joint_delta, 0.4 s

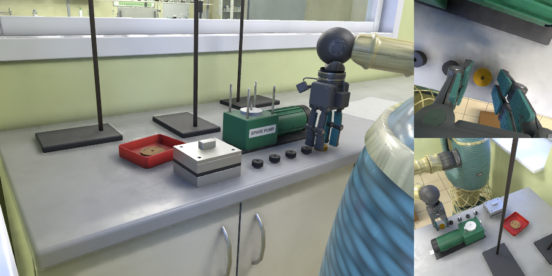R joints 132 78 61 121 -77 -96 42, 567 -434 29, 1 0 -100, -1 -100 0, 45. Torso joints 447. Camera 33 302 320, 77 -54 -32, -57 -82 2

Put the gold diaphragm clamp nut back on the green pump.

R497501496502496505500455
